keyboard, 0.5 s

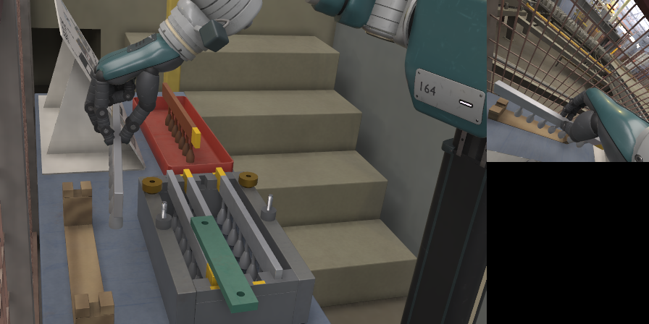R -133 328 747, -12 99 -3, -98 -13 -14, 3, tips 15 38 124, 25 56 126, 7 57 125, -10 43 56, -22 41 51. Base. Camera 549, 4 43 90, 100 -10 0

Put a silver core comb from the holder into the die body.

> d80 r1 w22 e42 x3
